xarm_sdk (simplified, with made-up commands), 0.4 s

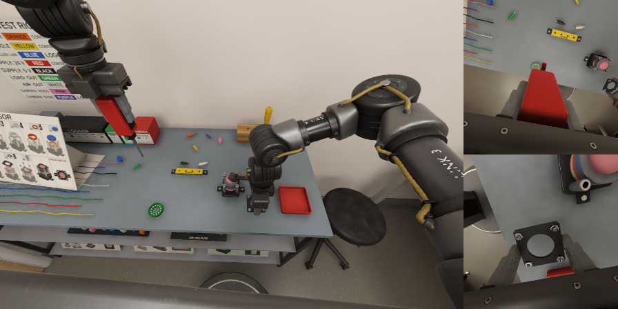R 407 -60 932, 0 0 -100, 100 5 0, 64. L 459 311 1247, -1 0 -100, 4 -100 0, 42. Base. Camera 127 6 1519, 64 5 -76, 7 -100 0
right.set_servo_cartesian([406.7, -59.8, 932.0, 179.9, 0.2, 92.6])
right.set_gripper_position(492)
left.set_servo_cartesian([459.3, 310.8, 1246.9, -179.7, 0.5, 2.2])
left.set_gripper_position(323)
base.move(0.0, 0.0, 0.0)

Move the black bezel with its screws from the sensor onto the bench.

right.set_servo_cartesian([406.0, -59.8, 875.2, 179.8, 0.1, 92.6])
right.set_gripper_position(456)
left.set_servo_cartesian([459.5, 310.8, 1247.6, -179.7, 0.5, 2.2])
left.set_gripper_position(247)
